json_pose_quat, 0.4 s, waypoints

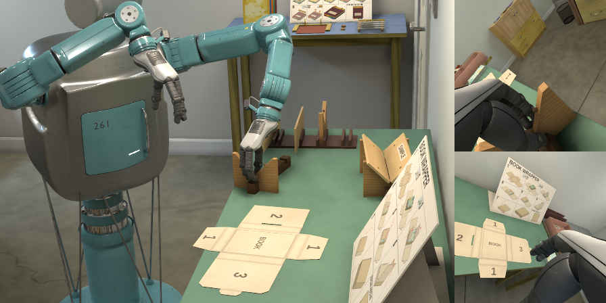R 585 -59 277, 0 0 -100, 100 0 0, 96, tips 15 -12 123, 21 106 124, 4 106 125. L 556 187 47, -1 0 -100, -42 91 0, 18, tips 16 -30 125, 22 -63 126, 4 -63 125. Base. Camera 2028 -837 777, -79 51 -35, 56 83 -6
{"right": {"position": [0.585, -0.059, 0.277], "rotation": [0.000, 0.707, 0.707, 0.000], "gripper": 0.096, "thumb": [0.015, -0.012, 0.123], "index": [0.021, 0.106, 0.124], "middle": [0.004, 0.106, 0.125]}, "left": {"position": [0.556, 0.187, 0.047], "rotation": [0.003, 0.214, -0.977, -0.001], "gripper": 0.018, "thumb": [0.016, -0.030, 0.125], "index": [0.022, -0.063, 0.126], "middle": [0.004, -0.063, 0.125]}, "base": [0.000, 0.000, 0.000]}

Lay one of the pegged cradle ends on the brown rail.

{"right": {"position": [0.585, -0.059, 0.276]}, "left": {"gripper": 0.000, "thumb": [0.015, -0.037, 0.125], "index": [0.021, -0.055, 0.126], "middle": [0.004, -0.057, 0.126]}}
